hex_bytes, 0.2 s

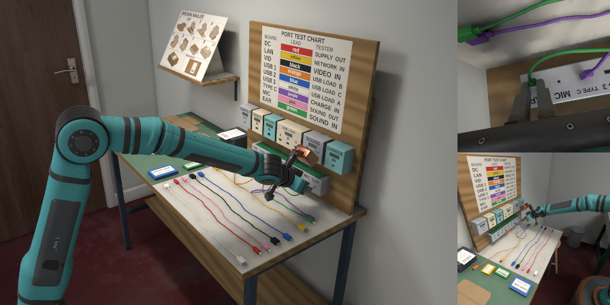R 267 696 1145, 67 59 46, -57 0 82, 11. Base. Camera 781, 0 44 90, 100 1 0

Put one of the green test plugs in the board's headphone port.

7D9807839800800800FFF800800800
